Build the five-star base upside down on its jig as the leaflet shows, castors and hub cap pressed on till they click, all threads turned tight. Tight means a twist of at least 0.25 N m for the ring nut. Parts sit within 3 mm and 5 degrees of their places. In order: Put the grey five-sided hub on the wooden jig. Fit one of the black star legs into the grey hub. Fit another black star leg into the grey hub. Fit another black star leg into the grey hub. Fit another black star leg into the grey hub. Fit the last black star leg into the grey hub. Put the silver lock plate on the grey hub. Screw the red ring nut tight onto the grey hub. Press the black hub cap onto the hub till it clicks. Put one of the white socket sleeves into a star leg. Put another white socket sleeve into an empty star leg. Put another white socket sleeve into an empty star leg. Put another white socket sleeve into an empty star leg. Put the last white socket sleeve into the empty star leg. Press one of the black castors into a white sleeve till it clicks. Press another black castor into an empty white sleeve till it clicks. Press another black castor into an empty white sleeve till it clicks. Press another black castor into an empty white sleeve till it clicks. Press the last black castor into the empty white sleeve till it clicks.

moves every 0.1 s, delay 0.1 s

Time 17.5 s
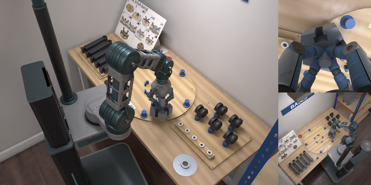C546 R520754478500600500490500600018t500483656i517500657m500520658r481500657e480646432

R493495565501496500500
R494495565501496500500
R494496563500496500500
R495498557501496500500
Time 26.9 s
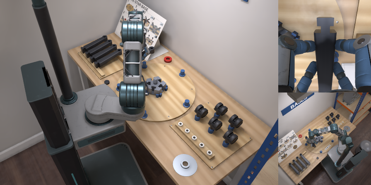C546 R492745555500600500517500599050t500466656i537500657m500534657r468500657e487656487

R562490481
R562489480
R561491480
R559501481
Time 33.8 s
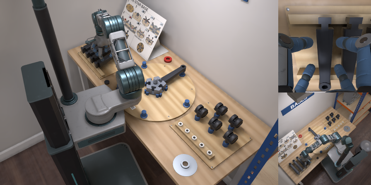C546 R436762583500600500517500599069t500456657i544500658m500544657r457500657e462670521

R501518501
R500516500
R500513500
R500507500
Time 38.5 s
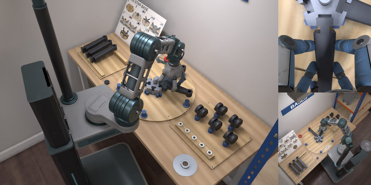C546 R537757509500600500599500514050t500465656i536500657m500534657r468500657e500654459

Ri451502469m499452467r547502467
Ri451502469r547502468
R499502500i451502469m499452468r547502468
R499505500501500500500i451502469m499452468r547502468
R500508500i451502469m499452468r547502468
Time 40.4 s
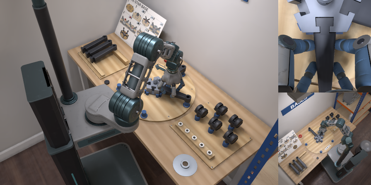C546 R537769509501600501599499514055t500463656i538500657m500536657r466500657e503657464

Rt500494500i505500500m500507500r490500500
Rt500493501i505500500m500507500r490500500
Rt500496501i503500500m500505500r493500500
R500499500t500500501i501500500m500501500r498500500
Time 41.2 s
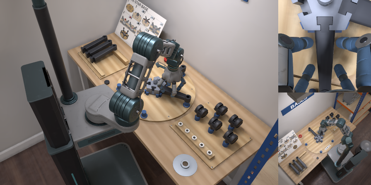C546 R536764509500600500599500516068t500457658i544500657m500544657r456500657e503656463

R471466522500480500500
R459475533499480500500
R451485540499483500500e484498514
R448493541500485500500e486502519
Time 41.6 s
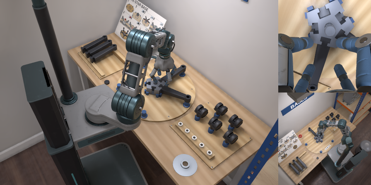C546 R523751520500600500590500543068t500457658i543500657m500543657r456500657e496651462

R448499540500487501500e489504525
R448502541500487501500e489506528
R448504541500486500500e488506531
R447504540500485500500
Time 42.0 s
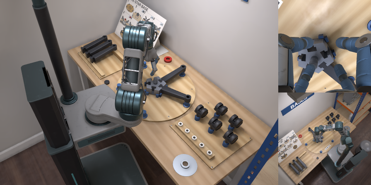C546 R501751537500600500580500560068t500457658i543500657m500543657r457500657e490653472

R448504541501485500500
R448504541501485501500
R448504540500485501500
R448504540500485500500
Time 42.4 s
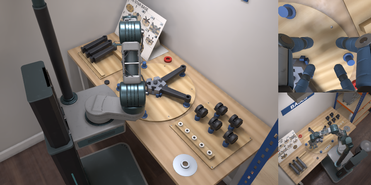C546 R479752554500600500565500576068t500457658i543500657m500543657r457500657e485656487

R449504541501485500500
R448504540501485500500
R448504540501487500500e474521539
R448505541501489500500
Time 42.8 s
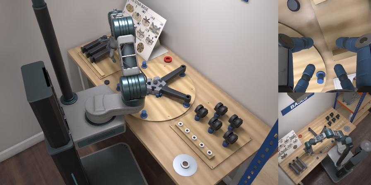C546 R457754572501600499547500588068t500457658i543500657m500543657r457500657e476662504

R449506540501489501500
R450507539501488501500
R455507535501487500500
R463508529501487500500
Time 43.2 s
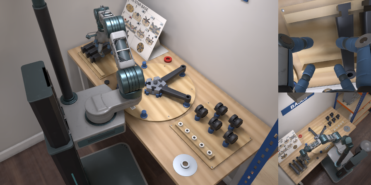C546 R436757588500600500531500595068t500457658i543500657m500543657r457500657e464671522

R475508519501489500500
R487508511501491500500
R495504504
hold
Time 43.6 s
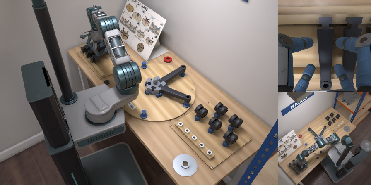C546 R426760596500600500517500599068t500457658i543500657m500543657r457500657e455677532

hold
hold
R501506500
R502513501
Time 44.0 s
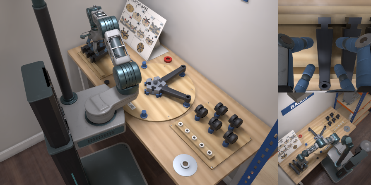C546 R426760596500600501517499599068t500457658i543500657m500543657r457500657e455677532

R502518501
R501518500
R500516499
R500513499
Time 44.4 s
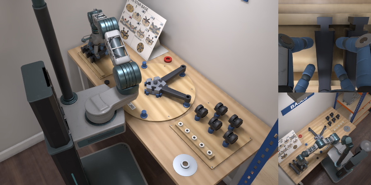C546 R427767596500600500517500599068t500457658i543500657m500543657r457500657e455680533

R500507500
hold
R500500500
hold
Rt500506500i495500500m500496500r505500500
hold
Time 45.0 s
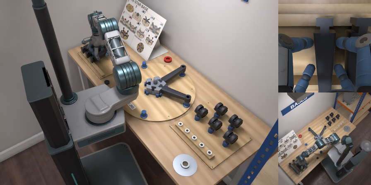C546 R427770596500600500517500599068t500457658i543500657m500543657r457500657e455681534

Rt500506500i495500500m500496500
Rt500501500i499500500m500496500r504500500
Ri501500500m500496500r504500500
Rm500496500r504500500
Rm500501500r504500500
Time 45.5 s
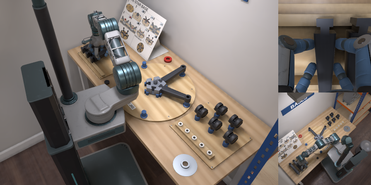C546 R427770596500600500517499599058t500461658i541500658m500538657r463500657e455681533

Rt500507498i490500498m500492498r508500498
Rt500521492i469500488m500471488r527500488
Rt500532484i453500474m500455474r543500474
R500498500t500534482i450500469m500451469r547500469
R500490500
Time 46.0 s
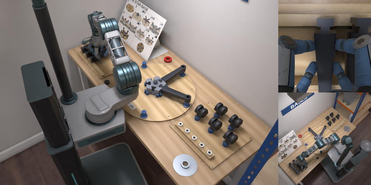C546 R427770596500600500517500599050t500465656i537500657m500534657r468500656e455681534

R500480500t500532484e502495496
R501471499500505500500m500453469
R503468497500511500500
R509474490500522500500
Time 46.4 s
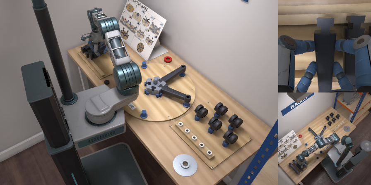C546 R427762596500600500522500598050t500466656i537500657m500534657r468500656e455679532

R518486479499531500500
R530492465500535500500
R538494455500534500500
R543495448500531500500
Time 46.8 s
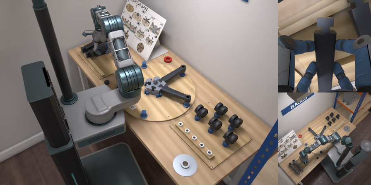C546 R436756585500600501561499579050t500466656i537500657m500534657r468500656e461672523

R544496447499528500500
R544497448499528500500e525481450
R543498448499530500500
R543499448500533500500
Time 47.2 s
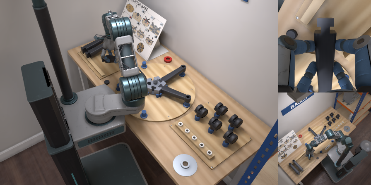C546 R454755563500600500589499546050t500466656i537500657m500534657r468500656e473662502

R542499449499536500500
R542498450499537501500
R543498450499536500500
R543498449499534500500
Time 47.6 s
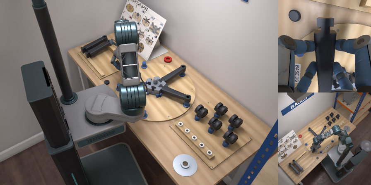C546 R472754542500600501600500495050t500466656i537500657m500534657r468500656e480654481

R543498449499531500500
R544499448499528500500
R544500448499527500500
R542501450499530500500
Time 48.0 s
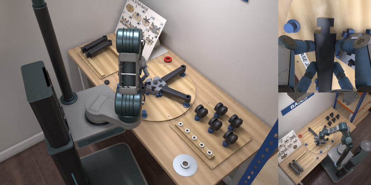C546 R491754520500600500588501452050t500466656i537500657m500534657r468500656e484649462

R539502453499533499500e498499468
R530504464499531499500
R520504476499527500500
R511504488499519500500
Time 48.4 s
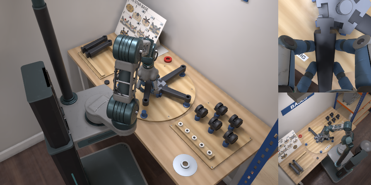C546 R505756502500600500558500418050t500466656i537500657m500534657r468500656e484648448

R505504495499512500500
R502502498
Rt500531485i451501469m501452468r545501470
hold
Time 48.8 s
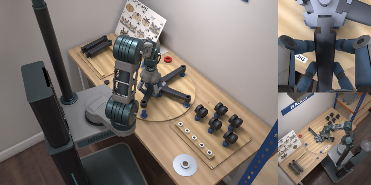C546 R507757500500600500544500410050t500466656i537500657m500534657r468500656e485648447

hold
R499501500500500498500i451501469r545501470
R499504500500500497500i451501469m501452468r545501470
R499506500i451501469m501452468r545501470
R499508500i451501469m501452468r545501470
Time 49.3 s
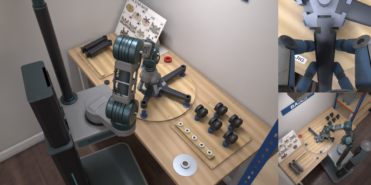C546 R507758500502600500544499410050t500466656i537500657m500534657r468500656e484648447

R500511500i451501469m501452468r545501470
R500512500i451501469m501452468r545501470
R500514500i451501469m501452468r545501470
R500515500i451502469m501452468r545502470
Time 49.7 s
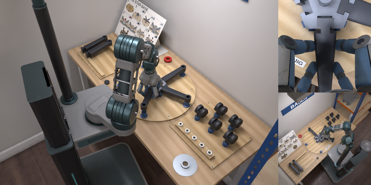C546 R507763500502600499545498411050t500466656i537500657m500534657r468500656e485649450

R500515500i451502469m501452468r545502470
R500512500i451502469m501452468r545502470
Ri451502469m501452468r545502470
R499501499i451502469m501452468r545502470
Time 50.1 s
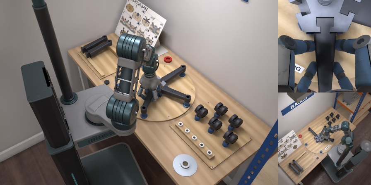C546 R507769500502600499545498411050t500466656i537500657m500534657r468500656e487651454

Ri451502469m501452468r545502470
Ri451502469m501452468r545502470
R500501499t500524490i461501479m501462479r536501480
Rt500508497i485501495m500486495r513501495
Rt500499500i501500500m500501500r499500500
Rt500497500i503500500m500503500r497500500
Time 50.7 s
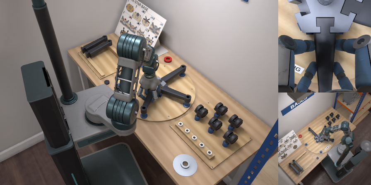C546 R507769500502600499545498411052t500464656i538500657m500535657r467500656e487651455

Rt500496500i504500500m500504500r496500500
Rt500494500i505500500m500507500r491500500
Rt500493501i505500500m500507500r490500501
Rt500496501i502500500m500505500r494500501
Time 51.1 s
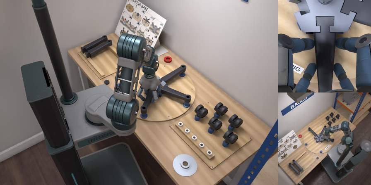C546 R507770500502600499545498411064t500459656i543500657m500541657r460500656e487651455

R500498501t500499501m500501501
R500490501500500501500i499500500
R500482501500498502500
R497479504500488502500
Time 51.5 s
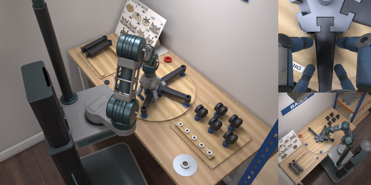C546 R507767500501600499545499411069t500456658i544500657m500544658r456500657e487651454

R492480510500476501500
R481482524500468500500
R470484537500465500500
R461489547500467500500
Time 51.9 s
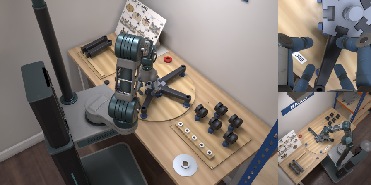C546 R501759507500600500574500432068t500456658i544500657m500543658r456500657e485648452

R457493552500470500500
R455497554500473500500e493510542
R455499554500474500500e491512544
R454500553500471500500e489514547
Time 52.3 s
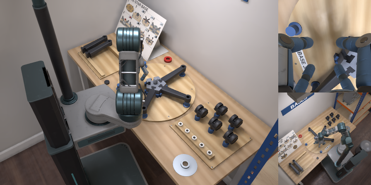C546 R483756529501600500595499470068t500456658i544500657m500543658r456500657e484650466

R455501554500468501500
R456501554501467501500
R456500554501467500500
R455500554501467500500
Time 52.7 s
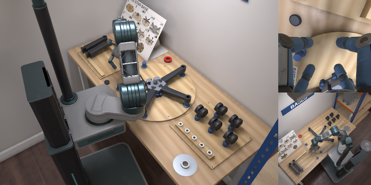C546 R464756551500600499599500516068t500456658i544500657m500543658r456500657e479656487

R455501554501467500500
R455501554501467500500
R455500554501469500500
R455501554501473500500e472527549
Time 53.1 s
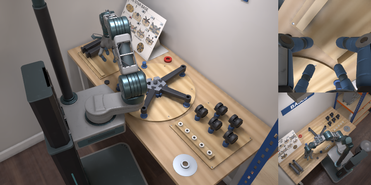C546 R445756574500600499580500560068t500456658i544500657m500543658r456500657e470664508

R455502554501476500500
R455503554501475500500
R456504552501472500500
R464505542501471500500
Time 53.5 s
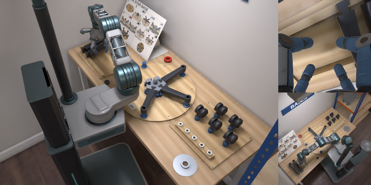C546 R427757597500600499551500586068t500456658i544500657m500543658r456500657e457676530

R475505530501473500500
R487505517501481500500
R494505508501488500500
R498503503501494501500
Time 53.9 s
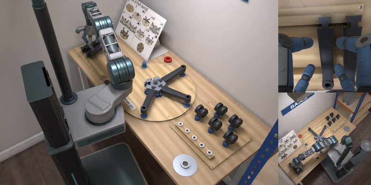C546 R417760608501600499520501598068t500456658i544500657m500543658r456500657e447684543

hold
hold
hold
hold
hold
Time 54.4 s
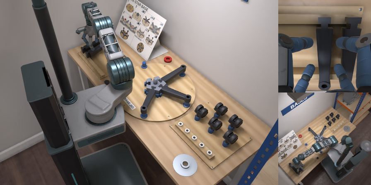C546 R417760609500600500516500599068t500456658i544500657m500543658r456500657e447685544

R500506500
R501512500
R501517500
R501518500e501511501
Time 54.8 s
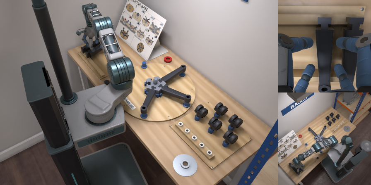C546 R417764609500600500517500599068t500456658i544500657m500543658r456500657e447686544

R500516500
R500513500
R500507500
R500503500
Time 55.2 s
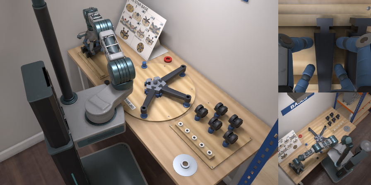C546 R417770609500600500517500599068t500456658i544500657m500543658r456500657e447690545

hold
hold
Rt500505500i496500500m500494500r505500500
hold
Rt500505500i496500500m500494500
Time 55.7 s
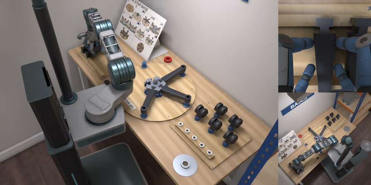C546 R417770609500600500517500599063t500459658i542500657m500541658r458500657e447690545

Rt500505500i496500500m500494500r504500500
Rt500500499i496500500m500494500r504500500
Ri501500500m500499499r504500500
Rt500499500m500500499r501500500
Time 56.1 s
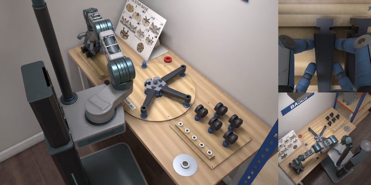C546 R417770609500600500517500599057t500461657i540500658m500536658r463500657e447690545

Rt500515496i480500494m500479492r518500494
Rt500528489i460500481m500460479r537500481
Rt500535482i450500469m500449466r549500468
R500498500m500451467r547500469
R500490500i452500470r546500470
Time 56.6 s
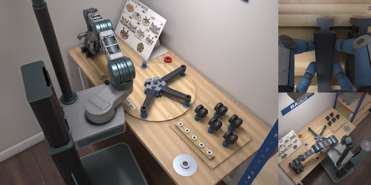C546 R417770609500600500517500599050t500464656i536500657m500533657r466500656e447690545

R500481500500499500500t500532484
R500472499500496500500
R502468498500490499500
R507475492500479499500
